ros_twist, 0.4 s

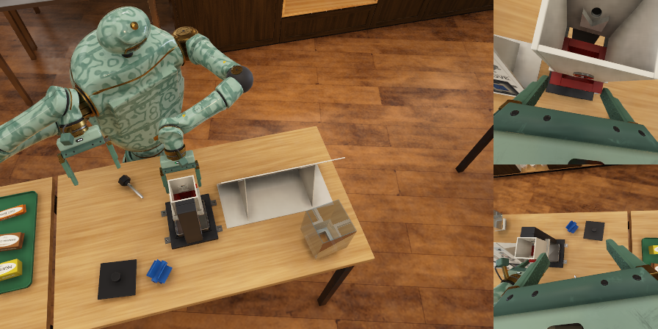R 390 -316 1202, 55 -15 -82, -27 -96 -1, 110. L 462 -104 963, 41 -23 -88, -49 -87 0, 100. Base. Camera 1087 -405 2109, -39 38 -84, 69 73 1

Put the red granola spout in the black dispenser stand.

right_twist: {linear: {x: 0.000, y: 0.000, z: 0.000}, angular: {x: 0.00, y: 0.00, z: 0.00}}
right_gripper: {position: 0.110}
left_twist: {linear: {x: -0.032, y: 0.016, z: 0.000}, angular: {x: 0.00, y: 0.00, z: 0.00}}
left_gripper: {position: 0.100}
cmd_vel: {linear: {x: 0.000, y: 0.000}, angular: {z: 0.000}}
